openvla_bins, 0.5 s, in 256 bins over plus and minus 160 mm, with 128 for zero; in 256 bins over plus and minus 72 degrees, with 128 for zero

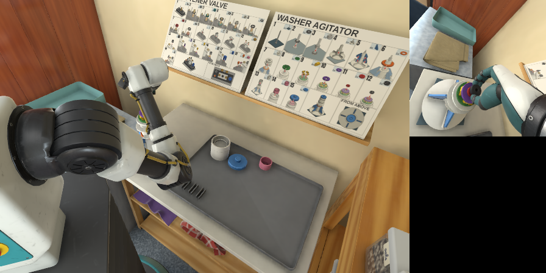R -233 -120 899, -4 73 69, -55 -59 59, 23, tips 15 29 124, 25 65 125, 9 67 125, -10 43 56, -22 42 51. Base. Camera 820, 3 -73 -68

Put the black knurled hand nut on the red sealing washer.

126 128 128 124 187 184 21 128 128 128 128 128 128 128 128 128 128 128 128 128 128 128 128 128 128
